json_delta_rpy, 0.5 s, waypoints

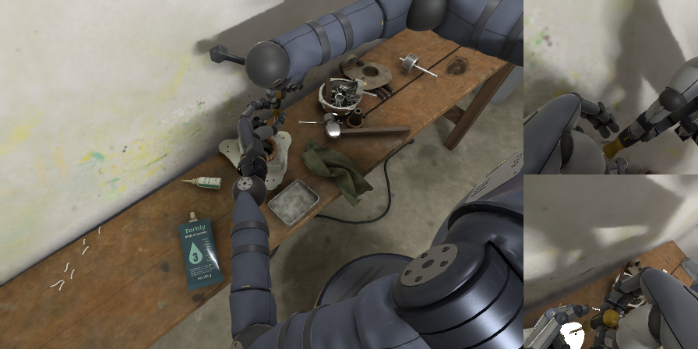R 556 15 194, 6 -2 -100, 44 -90 4, 15, tips 16 30 124, 24 61 125, 6 59 125, -10 43 57, -22 41 52. L 561 20 149, 11 -99 -7, -99 -11 -7, 31, tips 15 -24 124, 23 -70 125, 6 -70 125, -9 -40 66, -21 -39 60. Base. Camera 137 405 783, 41 -33 -85, -66 -75 -3

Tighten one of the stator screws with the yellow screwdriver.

{"right": {"position": {"x": 0.1, "y": 0.3, "z": 0.1}, "grip": 0.01, "thumb": {"thumb_x": 1.0, "thumb_y": 7.1, "thumb_z": -1.9}, "index": {"index_x": -0.8, "index_y": -1.8, "index_z": -1.3}, "middle": {"middle_x": -0.2, "middle_y": -4.4, "middle_z": -1.8}, "ring": {"ring_x": -0.1, "ring_y": 0.2, "ring_z": -0.3}, "little": {"little_x": 0.3, "little_y": 0.0, "little_z": 0.0}}, "left": {"position": {"x": 0.1, "y": 0.0, "z": 0.2}, "grip": 0.23, "thumb": {"thumb_x": 0.0, "thumb_y": -4.0, "thumb_z": 1.0}, "index": {"index_x": 0.0, "index_y": 5.0, "index_z": 0.0}, "middle": {"middle_x": 0.0, "middle_y": 5.5, "middle_z": 0.3}, "ring": {"ring_x": 0.0, "ring_y": 0.0, "ring_z": 0.1}, "little": {"little_x": 0.6, "little_y": 0.0, "little_z": -0.5}}, "base": {"forward": 0.0, "left": 0.1, "turn_left": 0.0}}
